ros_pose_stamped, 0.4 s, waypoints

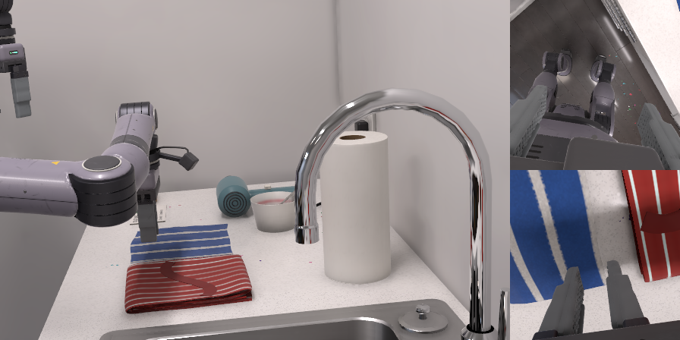R 419 -332 55, 3 2 -100, -74 -67 -4, 26. L 338 -54 281, 0 0 -100, 0 -100 0, 94. Camera -432 -1323 465, 74 63 -23, 64 -77 -7
right_pose: {position: {x: 0.4187, y: -0.3321, z: 0.0553}, orientation: {x: -0.914, y: 0.405, z: -0.009, w: 0.016}}
right_gripper: {position: 0.0259}
left_pose: {position: {x: 0.3376, y: -0.0536, z: 0.2808}, orientation: {x: 1.000, y: 0.001, z: 0.000, w: 0.001}}
left_gripper: {position: 0.0940}

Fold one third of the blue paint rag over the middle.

right_pose: {position: {x: 0.4233, y: -0.3313, z: 0.0120}, orientation: {x: -0.918, y: 0.397, z: -0.009, w: 0.016}}
left_pose: {position: {x: 0.3376, y: -0.0535, z: 0.2808}, orientation: {x: 1.000, y: 0.001, z: 0.000, w: 0.001}}
